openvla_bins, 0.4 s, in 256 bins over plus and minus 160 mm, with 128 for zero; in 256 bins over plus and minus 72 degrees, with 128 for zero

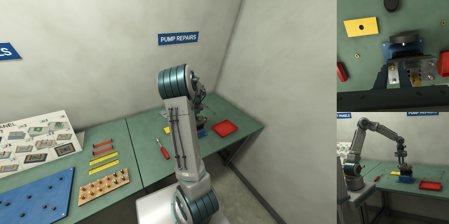R 168 45 790, 0 76 65, 92 -27 30, 21. Base. Head -20 41. Camera 727, 0 -76 -66

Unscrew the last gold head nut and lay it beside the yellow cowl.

128 129 128 127 127 128 49 128 128 128 128 128
